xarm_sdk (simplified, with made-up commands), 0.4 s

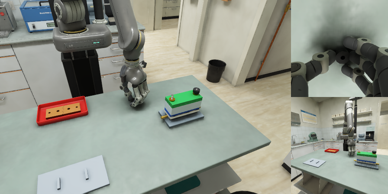R 470 191 26, 0 0 -100, 83 55 0, 22, tips 0 -18 174, 30 15 176, 0 27 179, -30 16 175. Base. Camera 1121 -7 545, -74 30 -60, 36 93 2
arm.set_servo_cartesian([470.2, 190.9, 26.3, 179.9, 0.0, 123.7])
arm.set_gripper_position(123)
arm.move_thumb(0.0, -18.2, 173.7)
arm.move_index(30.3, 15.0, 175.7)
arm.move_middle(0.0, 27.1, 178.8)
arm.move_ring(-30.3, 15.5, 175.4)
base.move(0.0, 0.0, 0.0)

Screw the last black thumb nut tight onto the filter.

arm.set_servo_cartesian([479.2, 196.7, 70.7, 179.8, 0.0, 144.6])
arm.set_gripper_position(40)
arm.move_thumb(0.0, -14.1, 173.0)
arm.move_index(30.3, 14.2, 175.4)
arm.move_middle(0.0, 15.7, 175.9)
arm.move_ring(-30.3, 15.1, 176.0)
base.move(-0.1, 0.0, 0.0)
